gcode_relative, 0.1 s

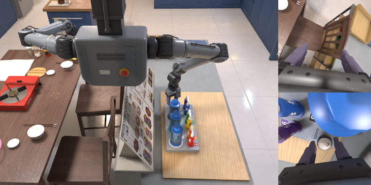R 241 -327 98, 0 0 -100, -51 86 0, 50. L 610 327 329, 52 -22 -83, 19 -91 36, 94. Base. Camera -1070 -200 1304, 76 6 -65, 6 -100 -2

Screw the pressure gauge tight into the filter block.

T1 G91 G1 X-0.3 Y1.1 Z0.8 A0.0 B0.1 C11.3 S50.2
